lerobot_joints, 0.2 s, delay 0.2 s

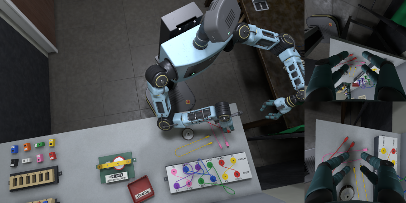R joints 38 13 -48 118 31 -104 78, 447 11 168, 38 25 -89, 91 -30 30, 25, tips 19 -21 131, 19 20 131, -19 20 131, -19 -20 131. L joints 61 59 -56 92 -85 88 29, 504 261 168, 0 -38 -93, 100 0 0, 30, tips 19 23 131, 19 -23 131, -19 -24 131, -19 23 130. Torso joints 730. Base. Camera 344 -422 1209, -21 13 -97, 50 87 0
{"right_j1.pos": 38.4, "right_j2.pos": 12.8, "right_j3.pos": -48.2, "right_j4.pos": 117.6, "right_j5.pos": 30.5, "right_j6.pos": -104.4, "right_j7.pos": 77.9, "right_grip.pos": 22, "right_thumb_x.pos": 18.5, "right_thumb_y.pos": -20.7, "right_thumb_z.pos": 130.9, "right_index_x.pos": 18.6, "right_index_y.pos": 20.1, "right_index_z.pos": 130.6, "right_middle_x.pos": -18.6, "right_middle_y.pos": 19.9, "right_middle_z.pos": 130.7, "right_ring_x.pos": -18.6, "right_ring_y.pos": -19.9, "right_ring_z.pos": 130.7, "left_j1.pos": 60.9, "left_j2.pos": 58.5, "left_j3.pos": -55.7, "left_j4.pos": 91.6, "left_j5.pos": -85.2, "left_j6.pos": 88.4, "left_j7.pos": 28.5, "left_grip.pos": 27, "left_thumb_x.pos": 18.6, "left_thumb_y.pos": 23.2, "left_thumb_z.pos": 130.9, "left_index_x.pos": 18.6, "left_index_y.pos": -23.0, "left_index_z.pos": 130.7, "left_middle_x.pos": -18.6, "left_middle_y.pos": -24.0, "left_middle_z.pos": 130.5, "left_ring_x.pos": -18.6, "left_ring_y.pos": 23.3, "left_ring_z.pos": 130.5, "t1.pos": 729.6, "forward.pos": 0.0, "left.pos": 0.0, "turn_left.pos": 0.0}

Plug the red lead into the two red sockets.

{"right_j1.pos": 26.6, "right_j2.pos": 5.5, "right_j3.pos": -50.2, "right_j4.pos": 114.9, "right_j5.pos": 14.5, "right_j6.pos": -98.9, "right_j7.pos": 104.9, "right_grip.pos": 22, "right_thumb_x.pos": 18.5, "right_thumb_y.pos": -20.9, "right_thumb_z.pos": 131.0, "right_index_x.pos": 18.6, "right_index_y.pos": 20.4, "right_index_z.pos": 130.7, "right_middle_x.pos": -18.6, "right_middle_y.pos": 20.3, "right_middle_z.pos": 130.8, "right_ring_x.pos": -18.6, "right_ring_y.pos": -20.3, "right_ring_z.pos": 130.8, "left_j1.pos": 60.9, "left_j2.pos": 58.5, "left_j3.pos": -55.7, "left_j4.pos": 91.6, "left_j5.pos": -85.2, "left_j6.pos": 88.4, "left_j7.pos": 28.6, "left_grip.pos": 27, "left_thumb_x.pos": 18.6, "left_thumb_y.pos": 23.2, "left_thumb_z.pos": 130.9, "left_index_x.pos": 18.6, "left_index_y.pos": -23.0, "left_index_z.pos": 130.7, "left_middle_x.pos": -18.6, "left_middle_y.pos": -23.9, "left_middle_z.pos": 130.5, "left_ring_x.pos": -18.6, "left_ring_y.pos": 23.9, "left_ring_z.pos": 130.6, "t1.pos": 729.6, "forward.pos": 0.1, "left.pos": 0.0, "turn_left.pos": 0.0}
